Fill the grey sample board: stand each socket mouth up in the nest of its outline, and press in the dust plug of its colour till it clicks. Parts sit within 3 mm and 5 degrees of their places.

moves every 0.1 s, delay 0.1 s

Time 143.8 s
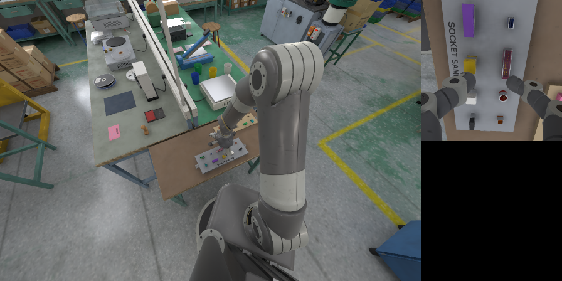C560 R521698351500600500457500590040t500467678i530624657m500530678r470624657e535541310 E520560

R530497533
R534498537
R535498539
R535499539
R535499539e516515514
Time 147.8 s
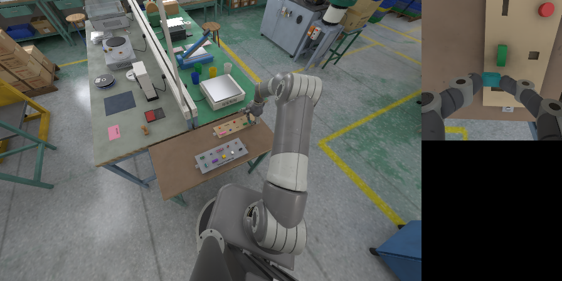C560 R572703409500600501457499590020t500476676i530605671m500520678r470606671e564570332 E520560

R463494462
R463495462r500495502
R463496462i500497501
R463497462r500497501
R463498462
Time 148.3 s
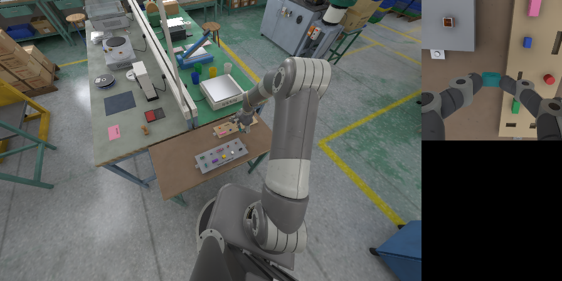C560 R552699388500600501457499590020t500476676i530597675m500519678r470597675e554555324 E520560

R463498461
R463498461
R463499462
R463500462
R463500461
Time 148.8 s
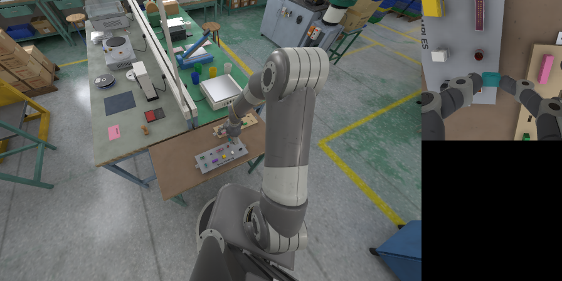C560 R531698366500600501457499590020t500476676i530595676m500519678r470596676e542545315 E520560

R463500462
R463501462
R463501461
R463502461
R464502463
